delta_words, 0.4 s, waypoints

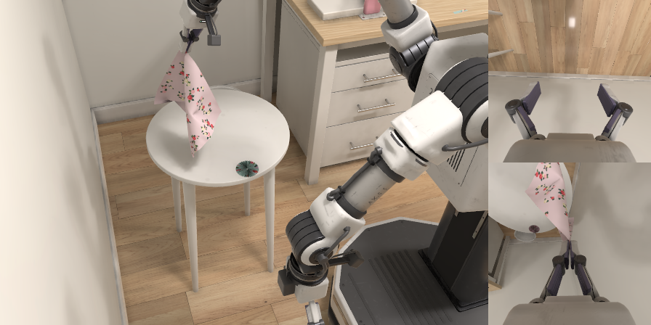R -142 659 1092, -37 91 21, -84 -22 -50, 1. L 108 860 494, 0 100 0, 29 0 -96, 96. Camera 1662, 0 70 72, 100 0 0

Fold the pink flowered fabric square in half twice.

R left 4 up 8 near 10 tipnear 10 cw 14 tipleft 17 open 1 L away 1 tipaway 0
